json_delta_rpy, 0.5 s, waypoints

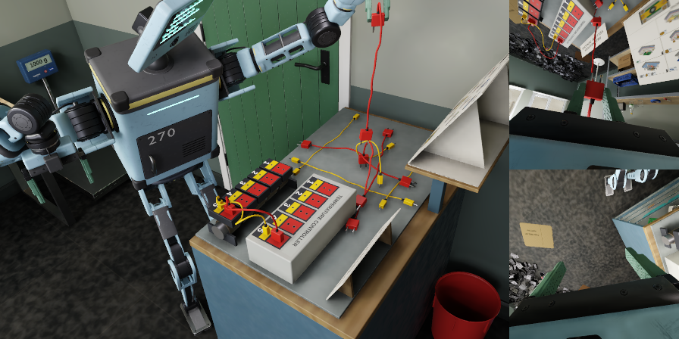R 321 -367 310, 0 0 -100, 0 100 0, 110. L 490 480 544, 54 -44 -71, 64 77 1, 31. Base. Camera 1303 -342 936, -71 36 -60, 52 85 -11

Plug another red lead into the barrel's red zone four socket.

{"right": {"position": {"x": 0.1, "y": -0.7, "z": -0.5}}, "left": {"position": {"x": 22.9, "y": -96.3, "z": -20.0}, "rotation": {"roll": -0.5, "pitch": 0.0, "yaw": -23.1}, "grip": 0.16}, "base": {"forward": 0.5, "left": -0.3, "turn_left": 0.0}}
